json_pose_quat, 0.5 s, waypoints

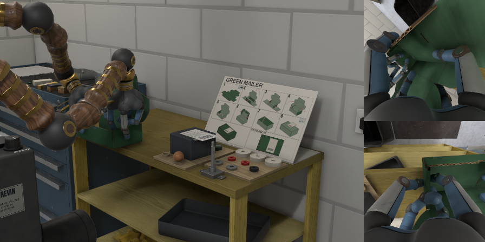R 744 -82 49, 9 9 -99, 69 72 13, 21, tips 0 -11 177, 28 3 184, 1 29 184, 26 0 113. L 753 112 48, 12 -74 -66, -11 65 -75, 73, tips 0 42 177, 95 4 181, 0 -50 179, -59 -16 181. Base. Camera -244 -1490 573, 64 72 -27, 74 -67 0
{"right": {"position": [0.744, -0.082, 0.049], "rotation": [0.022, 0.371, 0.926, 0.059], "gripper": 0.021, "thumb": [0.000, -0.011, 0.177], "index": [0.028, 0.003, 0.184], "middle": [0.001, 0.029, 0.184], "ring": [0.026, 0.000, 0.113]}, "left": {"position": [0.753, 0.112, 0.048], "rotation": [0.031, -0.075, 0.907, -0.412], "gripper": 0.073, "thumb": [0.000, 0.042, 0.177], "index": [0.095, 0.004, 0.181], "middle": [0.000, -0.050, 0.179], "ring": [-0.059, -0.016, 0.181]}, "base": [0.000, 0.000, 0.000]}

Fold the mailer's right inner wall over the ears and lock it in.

{"right": {"position": [0.745, -0.082, 0.051], "rotation": [0.019, 0.372, 0.926, 0.066], "gripper": 0.028, "thumb": [0.000, -0.023, 0.183], "index": [0.023, 0.002, 0.183], "middle": [0.000, 0.023, 0.182]}, "left": {"position": [0.753, 0.111, 0.046], "rotation": [0.031, -0.073, 0.909, -0.409], "gripper": 0.083, "thumb": [0.000, 0.049, 0.180], "index": [0.087, 0.002, 0.182], "ring": [-0.051, -0.017, 0.180]}}
